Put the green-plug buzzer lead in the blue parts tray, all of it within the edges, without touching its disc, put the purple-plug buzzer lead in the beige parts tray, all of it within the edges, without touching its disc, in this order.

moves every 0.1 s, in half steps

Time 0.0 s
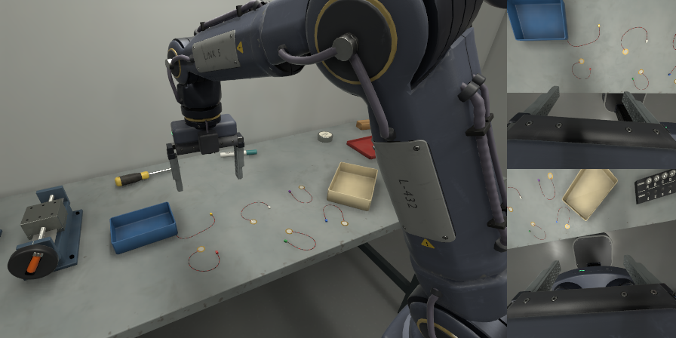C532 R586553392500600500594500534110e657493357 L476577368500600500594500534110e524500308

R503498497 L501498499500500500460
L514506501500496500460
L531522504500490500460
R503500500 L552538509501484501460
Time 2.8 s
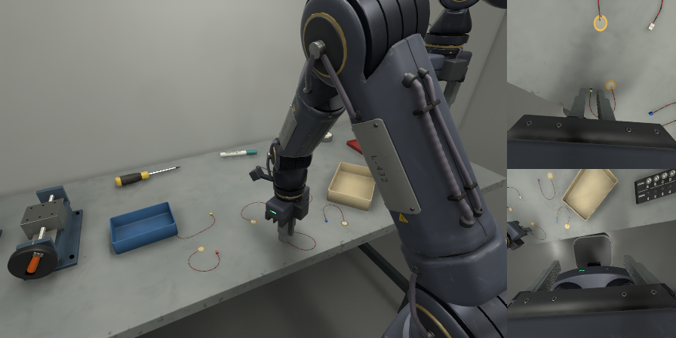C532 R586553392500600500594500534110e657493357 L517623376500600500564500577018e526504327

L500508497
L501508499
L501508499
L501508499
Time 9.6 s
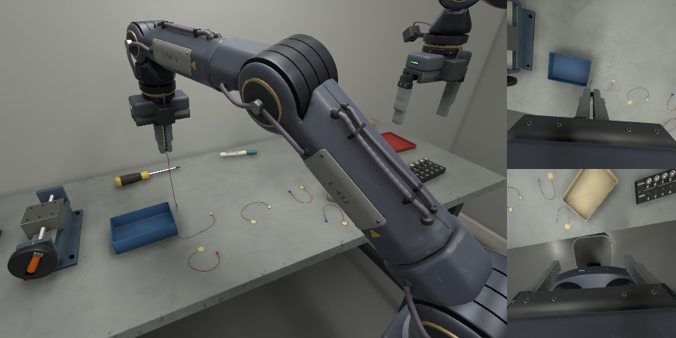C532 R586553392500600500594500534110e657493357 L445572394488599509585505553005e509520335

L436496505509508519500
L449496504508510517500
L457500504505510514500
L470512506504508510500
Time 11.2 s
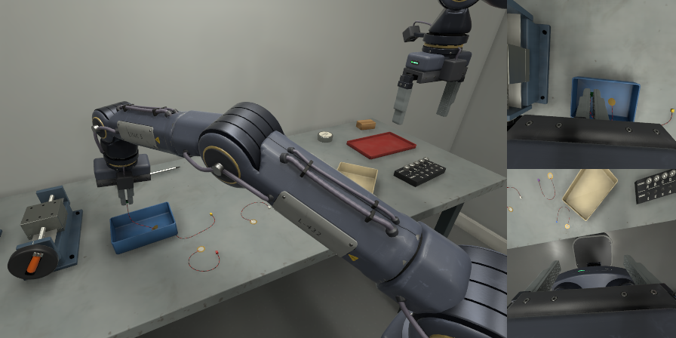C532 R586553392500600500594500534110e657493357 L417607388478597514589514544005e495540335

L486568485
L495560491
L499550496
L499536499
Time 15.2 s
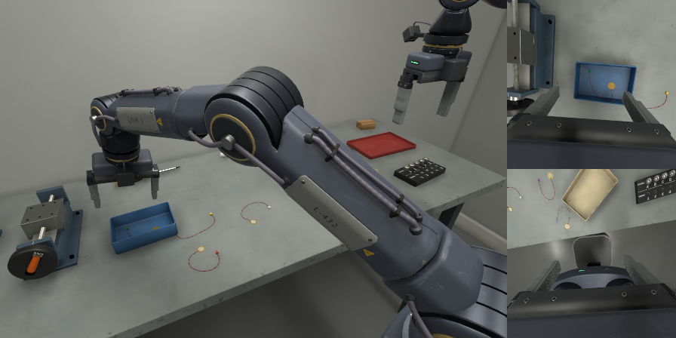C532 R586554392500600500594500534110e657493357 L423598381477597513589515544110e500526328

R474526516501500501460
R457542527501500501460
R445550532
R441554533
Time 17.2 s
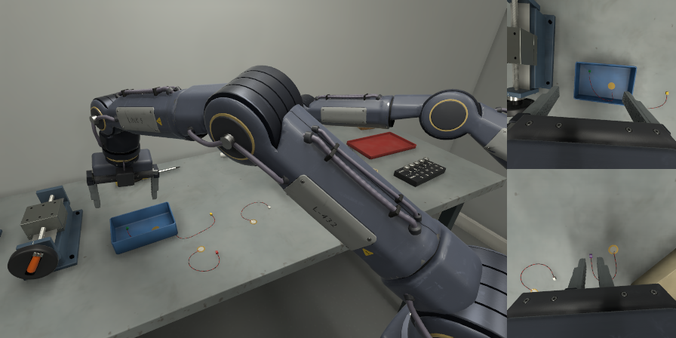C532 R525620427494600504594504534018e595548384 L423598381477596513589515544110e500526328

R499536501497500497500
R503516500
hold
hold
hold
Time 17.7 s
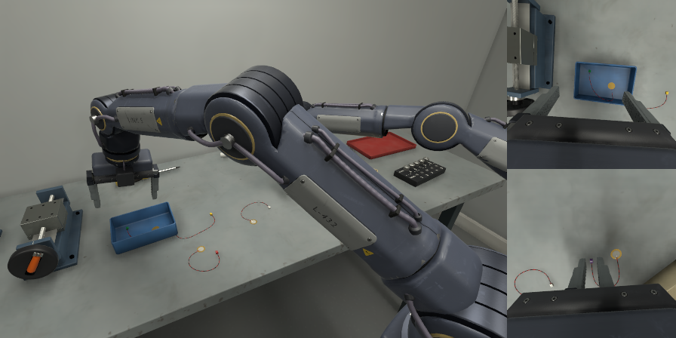C532 R525623428495600503594503534018e593554384 L423598381477597513589515544110e500526328

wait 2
R506498497
hold
R506496497
hold
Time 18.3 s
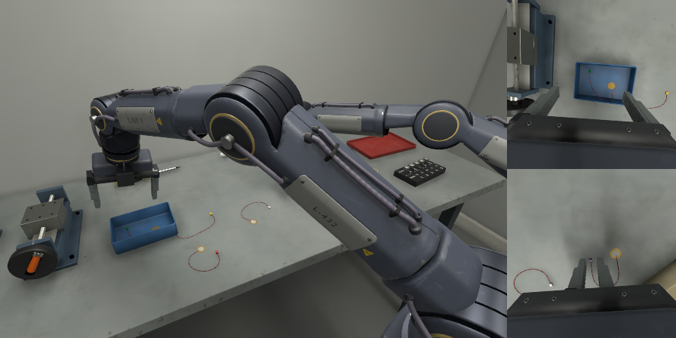C532 R525623428495600503594503534018e594553384 L423598381477597513589515544110e500526328

hold
R503498497
R503500497
R500504497501500499500
R500508497
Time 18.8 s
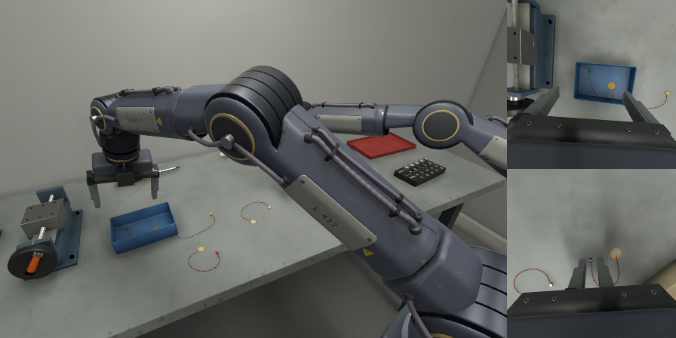C532 R525624428496600503594503534018e593553384 L423598381477597513589515544110e500526328

R501508499
R503508500
R504510499
R503508497
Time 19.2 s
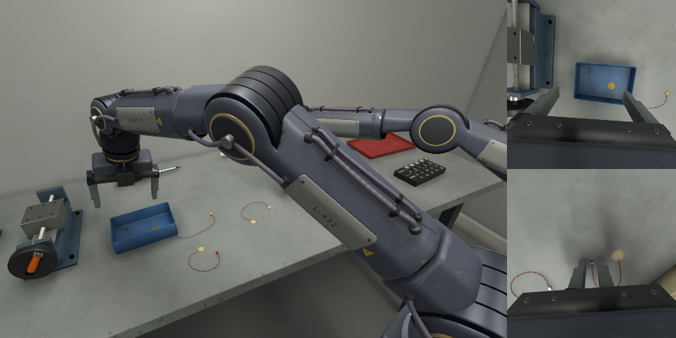C532 R525626428496600503594502534018e593555384 L423598381477597513589515544110e500526328

R503508497
R503508497
R504498499
hold
hold
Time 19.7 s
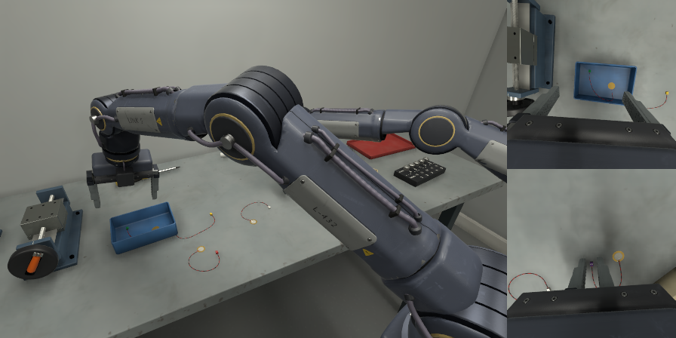C532 R525627428496600503594502534018e593556384 L423598381477597513589515544110e500526328

R503498497
hold
hold
R503498497500500500482
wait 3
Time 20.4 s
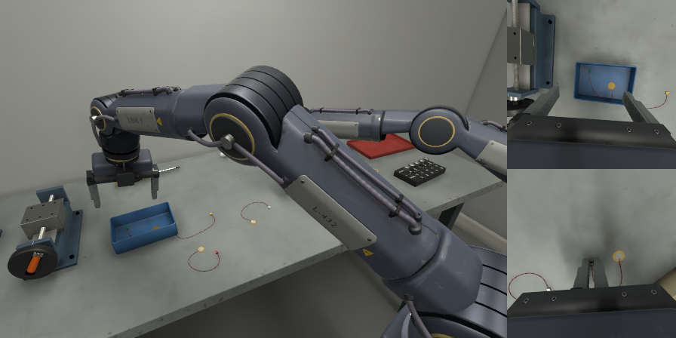C532 R525627427496600503594502534005e593556384 L423598381477597513589515544110e500526328

hold
hold
hold
R504486499501500504500
R506470500504500507500
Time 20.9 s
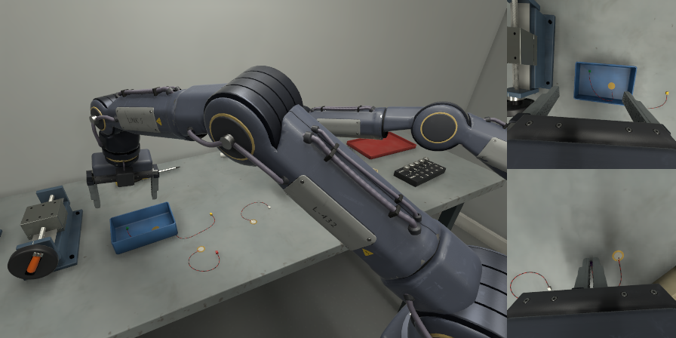C532 R525625428495600504594504534005e593554384 L423598381477597513589515544110e500526328

R507450507505500509500
R511438515507500507500
R515428527507500507500
R521422538507500507500
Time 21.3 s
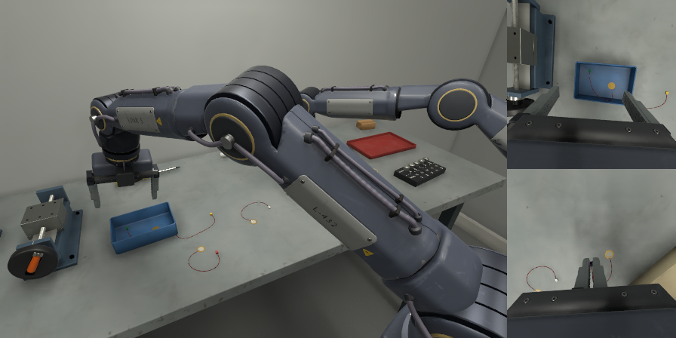C532 R527612432489599509594507535005e598543384 L423598381477597513589515544110e500526328

R521418540507500507500
R520412536508500509500
R513410523508500509500
R510406510508500509500
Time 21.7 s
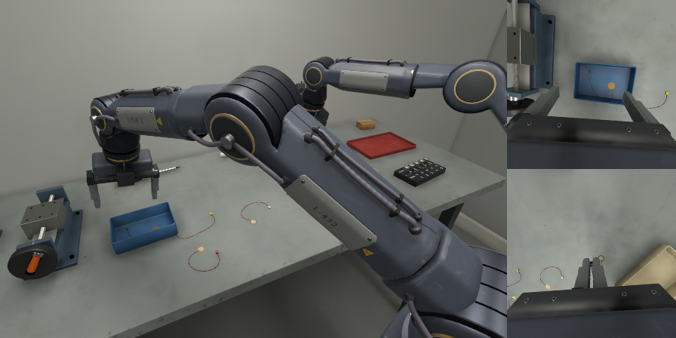C532 R530593439483597514593511535005e604535385 L423598381477597513589515544110e500526328

R504406502510500510500
R503410500510500510500
R504422499508500509500
R504436499507500507500
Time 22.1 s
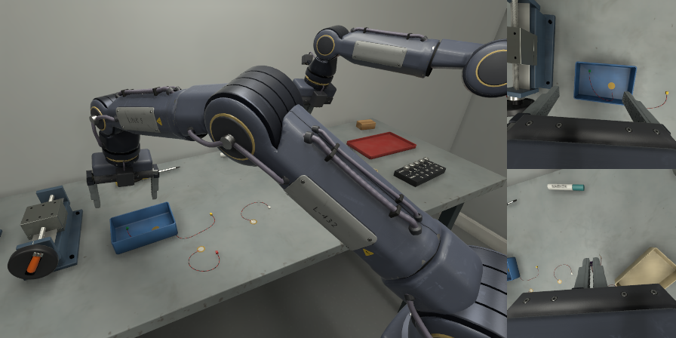C532 R530575439476595521592516536005e608526382 L423598381477597513589515544110e500526328

R503462497504500504500
hold
R503496500
hold
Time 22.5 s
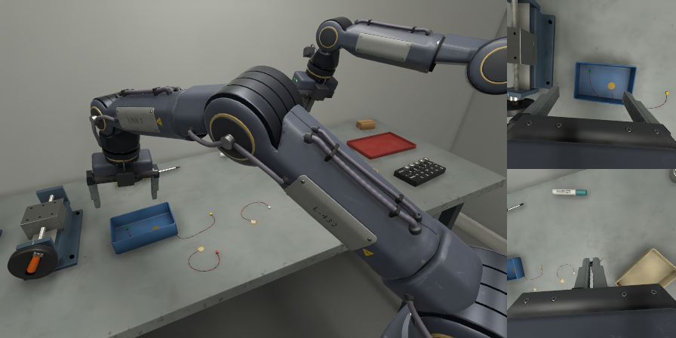C532 R530571439475594522592516536005e608525381 L423598381477597513589515544110e500526328

hold
hold
hold
hold
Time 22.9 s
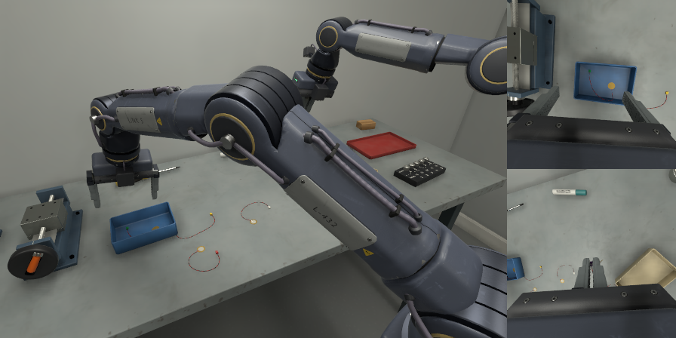C532 R530571440475594522592516536005e608525381 L423598381477597513589515544110e500526328

hold
hold
hold
hold
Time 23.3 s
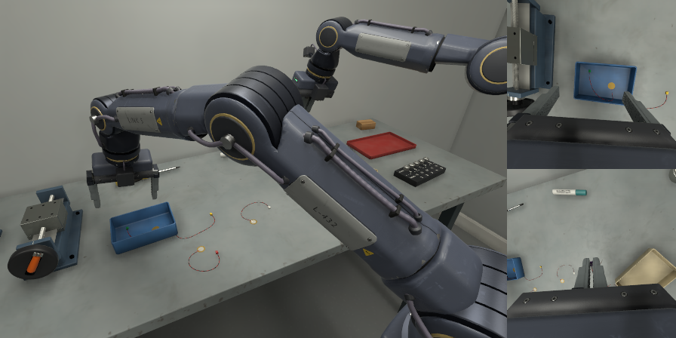C532 R530571440475594522592516536005e608525381 L423598381477597513589515544110e500526328

R509500497501492499500
R514500498502484496500
R524498499500478492500
R533498500500474489500
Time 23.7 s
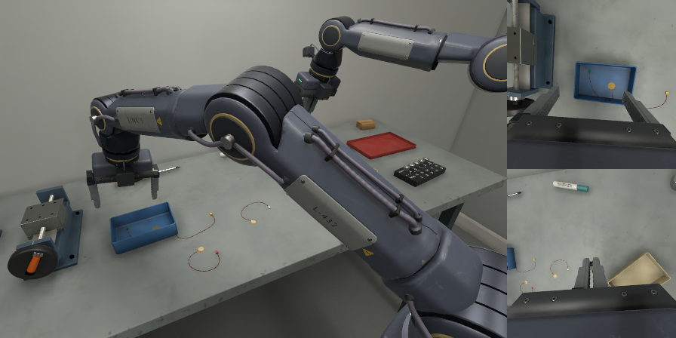C532 R533571440476595519587512548005e610524382 L423598381477597513589515544110e500526328

R545498502499474484500
R561500504496474481500
R569498507494474481500
R575498507494474481500
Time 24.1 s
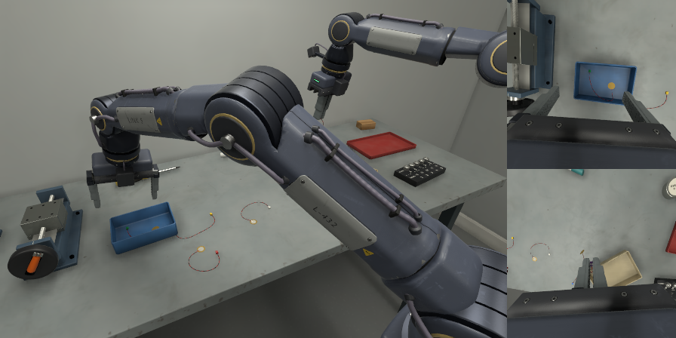C532 R546571441486598513577503564005e614522384 L423598381477597513589515544110e500526328

R576500506492474483500
R575500504491474484500
R573500506489474485500
R571502505491474487500
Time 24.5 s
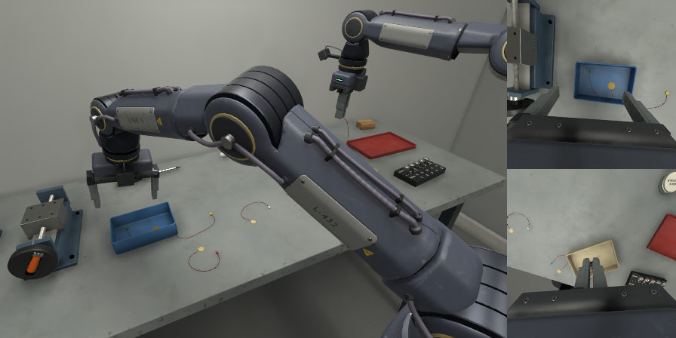C532 R561572443495600504562500578005e621520387 L423598381477597513589515544110e500526328

R564514504493472490500
R552528500495474494500
R540542499497476497500
R530554497499480499500
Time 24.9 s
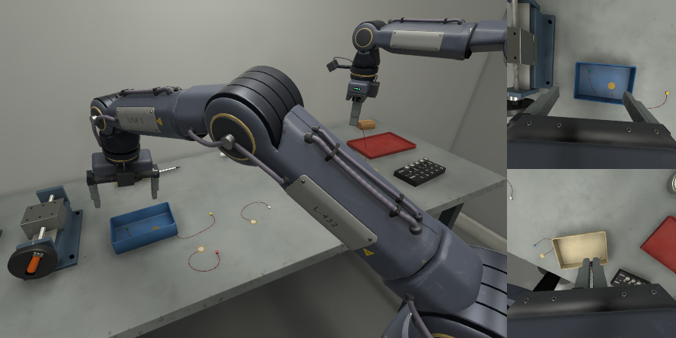C532 R571579443499600500546500589005e628518389 L423598381477597513589515544110e500526328

R514566492500488500500
R502574485
R488570467
R481558453
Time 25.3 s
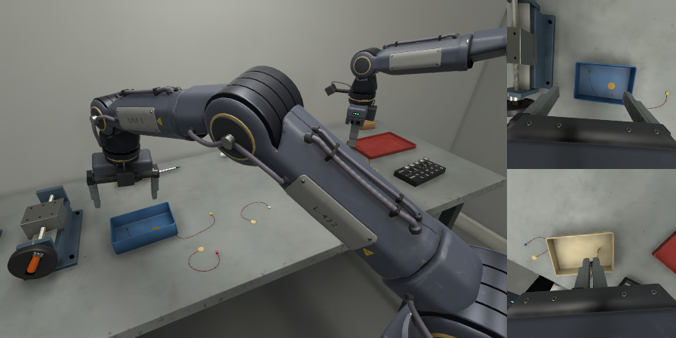C532 R570594438500600500544500590005e630517389 L423598381477597513589515544110e500526328

R474552442
R474554440
R478558450
R482564463
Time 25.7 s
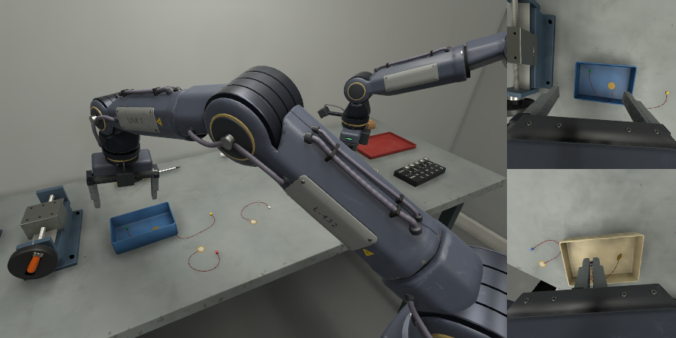C532 R564607427500600500544500590005e626517387 L423598381477597513589515544110e500526328

R488568476
R493564487
R496556493
R499546496
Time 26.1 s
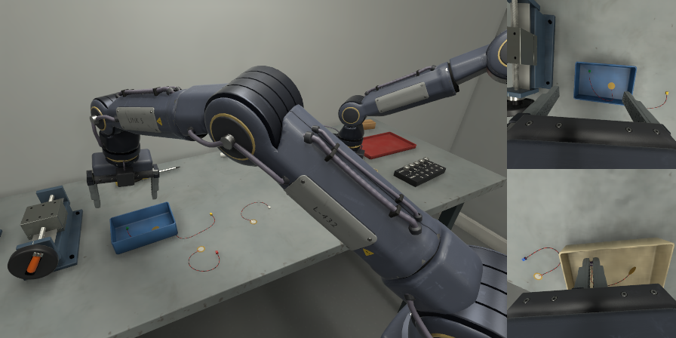C532 R562620424499600500544500590005e622522389 L423598381477597513589515544110e500526328

R499536496
R502524496
R501510499
hold
